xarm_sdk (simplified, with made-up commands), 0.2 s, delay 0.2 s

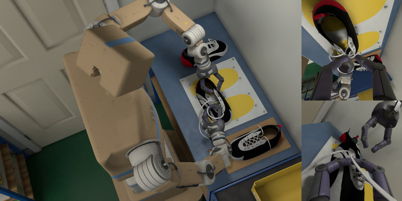R 382 30 69, 23 97 -5, 73 -14 67, 0, tips 0 -8 131, 0 5 131. L 420 71 125, 14 -46 -88, 95 -19 24, 15, tips 0 16 146, 0 -15 147. Base. Camera 51 -580 1660, 5 43 -90, 92 -37 -12
right.set_servo_cartesian([381.9, 29.8, 68.7, 94.0, -47.9, 163.9])
right.set_gripper_position(0)
right.move_thumb(0.0, -8.1, 130.6)
right.move_index(0.0, 4.7, 131.4)
left.set_servo_cartesian([420.3, 71.4, 125.1, 164.5, 24.0, 72.3])
left.set_gripper_position(100)
left.move_thumb(0.0, 16.2, 145.6)
left.move_index(0.0, -15.2, 146.6)
base.move(0.0, 0.0, 0.0)

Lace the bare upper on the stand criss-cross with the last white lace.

right.set_servo_cartesian([382.0, 29.9, 68.8, 94.0, -47.9, 163.9])
right.move_thumb(0.0, -1.8, 126.2)
right.move_index(0.0, -5.3, 125.5)
left.set_servo_cartesian([399.5, 64.2, 126.9, 153.8, 7.3, 39.6])
left.set_gripper_position(104)
left.move_thumb(0.0, 16.5, 145.7)
left.move_index(0.0, -15.8, 146.8)
base.move(0.1, 0.0, 0.0)
